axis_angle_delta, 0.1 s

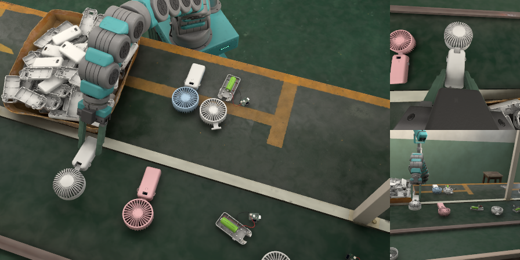R 537 -555 831, 37 -44 -82, -76 -64 0, 43. Camera 1127 -519 1922, -41 20 -89, 46 89 -1

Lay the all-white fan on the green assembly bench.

position: 0.7 3.5 1.2; rotation: 0.22 -0.25 0.94 0.4; gripper: 3.5
